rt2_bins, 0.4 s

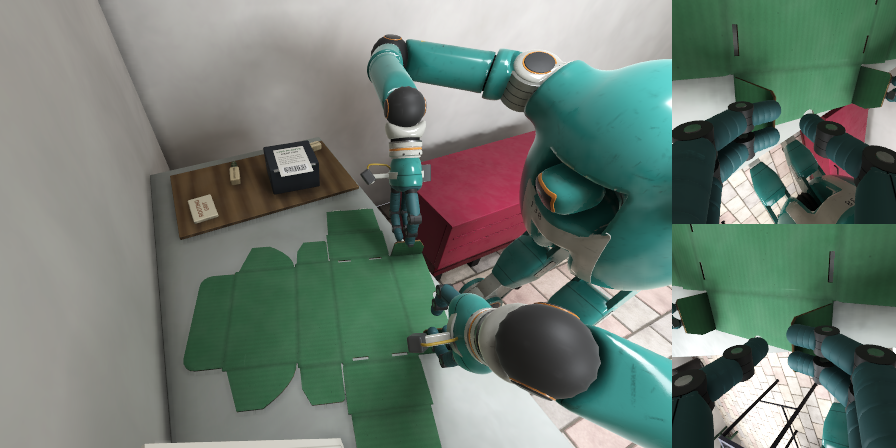R 476 -62 73, 16 53 -83, -23 -80 -55, 14, tips 0 -21 146, 12 10 143, -12 10 143. L 527 119 74, -16 -53 -83, -23 -80 55, 14, tips 0 21 145, 12 -10 144, -12 -10 144. Base. Camera 768 291 530, -27 -66 -70, -92 38 0

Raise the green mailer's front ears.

0 135 150 111 122 130 127 204 128 128 128 128 133 130 128 135 130 121 106 112 134 125 128 203 128 128 128 128 122 129 128 122 129 128 128 128
